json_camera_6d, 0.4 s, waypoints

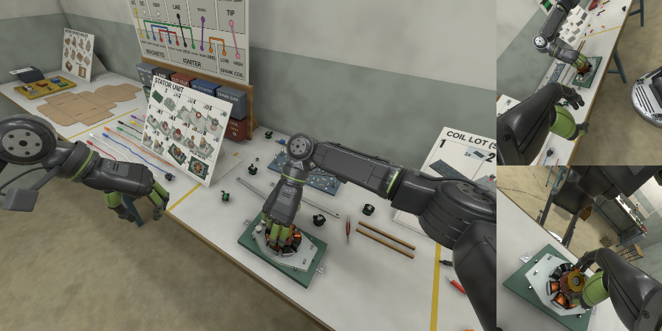R 91 171 575, -2 75 66, -48 57 -66, 50, tips 15 14 124, 24 80 125, 6 79 125, -10 40 66, -22 40 59. L -215 101 455, -1 75 66, -96 17 -21, 33, tips 15 -23 124, 24 -70 125, 6 -71 125, -10 -40 66, -22 -39 59. Base. Head 6 41. Camera 1382, 0 -75 -66
{"right": {"position": [0.091, 0.171, 0.575], "rotation": [0.876, 0.330, -0.351, -0.481, 0.574, -0.662], "gripper": 0.050, "thumb": [0.015, 0.014, 0.124], "index": [0.024, 0.080, 0.125], "middle": [0.006, 0.079, 0.125], "ring": [-0.010, 0.040, 0.066], "little": [-0.022, 0.040, 0.059]}, "left": {"position": [-0.215, 0.101, 0.455], "rotation": [0.264, 0.635, -0.726, -0.964, 0.166, -0.205], "gripper": 0.033, "thumb": [0.015, -0.023, 0.124], "index": [0.024, -0.070, 0.125], "middle": [0.006, -0.071, 0.125], "ring": [-0.010, -0.040, 0.066], "little": [-0.022, -0.039, 0.059]}, "base": [0.000, 0.000, 0.000], "head": [0.099, 0.719]}

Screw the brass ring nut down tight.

{"right": {"position": [0.094, 0.172, 0.576], "rotation": [0.959, 0.199, -0.202, -0.283, 0.636, -0.718], "gripper": 0.043, "thumb": [0.015, 0.019, 0.124], "index": [0.024, 0.075, 0.125], "middle": [0.006, 0.074, 0.125], "ring": [-0.010, 0.040, 0.066], "little": [-0.022, 0.040, 0.059]}, "left": {"position": [-0.213, 0.101, 0.454], "rotation": [0.264, 0.636, -0.725, -0.965, 0.165, -0.206], "gripper": 0.033, "thumb": [0.015, -0.022, 0.124], "index": [0.024, -0.070, 0.125], "middle": [0.006, -0.071, 0.125], "ring": [-0.010, -0.040, 0.065], "little": [-0.021, -0.039, 0.058]}, "base": [0.000, 0.000, 0.000], "head": [0.101, 0.718]}
